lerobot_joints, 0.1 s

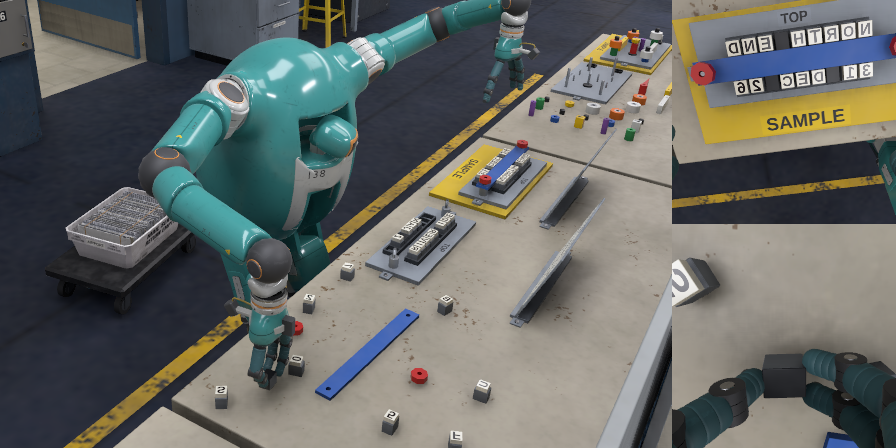R joints 73 78 -65 65 95 -83 -108, 516 -520 47, -1 0 -100, -37 93 0, 21, tips 0 -19 146, 12 19 147, -12 19 147. L joints -25 93 62 106 -76 114 -73, 276 516 248, 1 0 -100, 3 -100 0, 126, tips 0 75 145, 12 -74 147, -12 -74 147. Torso joints 470. Base. Camera 1284 -1199 954, -58 63 -51, 72 70 4
{"right_j1.pos": 72.6, "right_j2.pos": 77.6, "right_j3.pos": -65.3, "right_j4.pos": 64.7, "right_j5.pos": 94.6, "right_j6.pos": -82.9, "right_j7.pos": -108.2, "right_grip.pos": 17, "right_thumb_x.pos": 0.0, "right_thumb_y.pos": -19.3, "right_thumb_z.pos": 145.6, "right_index_x.pos": 11.5, "right_index_y.pos": 19.4, "right_index_z.pos": 146.7, "right_middle_x.pos": -11.5, "right_middle_y.pos": 18.6, "right_middle_z.pos": 147.0, "left_j1.pos": -24.7, "left_j2.pos": 93.3, "left_j3.pos": 62.3, "left_j4.pos": 106.4, "left_j5.pos": -76.1, "left_j6.pos": 113.8, "left_j7.pos": -72.6, "left_grip.pos": 100, "left_thumb_x.pos": 0.0, "left_thumb_y.pos": 75.1, "left_thumb_z.pos": 145.4, "left_index_x.pos": 11.5, "left_index_y.pos": -74.1, "left_index_z.pos": 146.5, "left_middle_x.pos": -11.5, "left_middle_y.pos": -74.1, "left_middle_z.pos": 146.5, "t1.pos": 470.2, "forward.pos": 0.0, "left.pos": 0.0, "turn_left.pos": 0.0}

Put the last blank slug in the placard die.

{"right_j1.pos": 75.5, "right_j2.pos": 79.9, "right_j3.pos": -64.0, "right_j4.pos": 70.3, "right_j5.pos": 94.6, "right_j6.pos": -87.4, "right_j7.pos": -104.2, "right_grip.pos": 5, "right_thumb_x.pos": 0.0, "right_thumb_y.pos": -8.8, "right_thumb_z.pos": 142.0, "right_index_x.pos": 11.5, "right_index_y.pos": 12.5, "right_index_z.pos": 144.8, "right_middle_x.pos": -11.5, "right_middle_y.pos": 9.6, "right_middle_z.pos": 144.0, "left_j1.pos": -24.7, "left_j2.pos": 93.2, "left_j3.pos": 62.2, "left_j4.pos": 106.4, "left_j5.pos": -76.1, "left_j6.pos": 113.8, "left_j7.pos": -72.6, "left_grip.pos": 100, "left_thumb_x.pos": 0.0, "left_thumb_y.pos": 75.2, "left_thumb_z.pos": 145.4, "left_index_x.pos": 11.5, "left_index_y.pos": -74.1, "left_index_z.pos": 146.5, "left_middle_x.pos": -11.5, "left_middle_y.pos": -74.1, "left_middle_z.pos": 146.5, "t1.pos": 470.2, "forward.pos": 0.1, "left.pos": -0.1, "turn_left.pos": 0.0}
